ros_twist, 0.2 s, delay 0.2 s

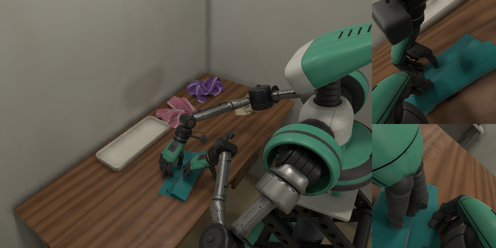R 517 168 795, 1 -1 -100, 14 99 -1, 32, tips 15 23 124, 21 69 125, 4 70 125, -12 71 122, -27 72 109. L 392 153 825, -5 0 -100, -99 -14 5, 96, tips 15 12 123, 21 -106 124, 4 -107 125, -13 -107 122, -28 -103 103. Base. Camera -20 814 1708, 46 -63 -62, -83 -56 -4

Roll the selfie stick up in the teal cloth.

right_twist: {linear: {x: 0.019, y: 0.002, z: 0.000}, angular: {x: 0.00, y: 0.00, z: 0.00}}
right_gripper: {position: 0.032}
right_thumb: {thumb_x: 0.000, thumb_y: 0.000, thumb_z: 0.000}
right_index: {index_x: 0.000, index_y: 0.000, index_z: 0.000}
right_middle: {middle_x: 0.000, middle_y: 0.000, middle_z: 0.000}
right_ring: {ring_x: 0.000, ring_y: 0.000, ring_z: 0.000}
right_little: {little_x: 0.000, little_y: 0.000, little_z: 0.000}
left_twist: {linear: {x: 0.000, y: 0.000, z: 0.000}, angular: {x: 0.00, y: 0.00, z: 0.00}}
left_gripper: {position: 0.096}
left_thumb: {thumb_x: 0.000, thumb_y: 0.000, thumb_z: 0.000}
left_index: {index_x: 0.000, index_y: 0.000, index_z: 0.000}
left_middle: {middle_x: 0.000, middle_y: 0.000, middle_z: 0.000}
left_ring: {ring_x: 0.000, ring_y: 0.000, ring_z: 0.000}
left_little: {little_x: 0.000, little_y: 0.000, little_z: 0.000}
cmd_vel: {linear: {x: 0.000, y: 0.000}, angular: {z: 0.00}}
